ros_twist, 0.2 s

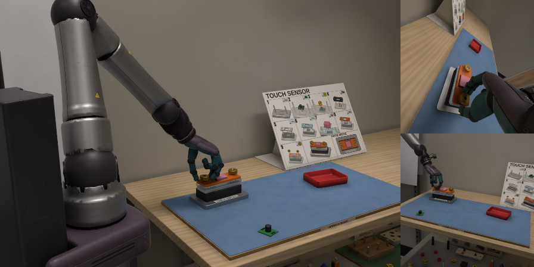R 479 48 99, 0 0 -100, 87 -50 0, 31, tips 14 23 125, 23 70 125, 7 70 125, -10 40 66, -21 39 59. Base. Camera -470 -787 571, 72 64 -26, 66 -75 -1

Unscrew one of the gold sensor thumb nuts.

twist: {linear: {x: 0.001, y: -0.002, z: 0.000}, angular: {x: 0.02, y: 0.01, z: -1.89}}
gripper: {position: 0.032}
thumb: {thumb_x: 0.000, thumb_y: 0.000, thumb_z: 0.000}
index: {index_x: 0.000, index_y: 0.000, index_z: 0.000}
middle: {middle_x: 0.000, middle_y: 0.000, middle_z: 0.000}
ring: {ring_x: 0.000, ring_y: 0.000, ring_z: 0.000}
little: {little_x: 0.000, little_y: 0.000, little_z: 0.000}
cmd_vel: {linear: {x: 0.000, y: 0.000}, angular: {z: 0.00}}
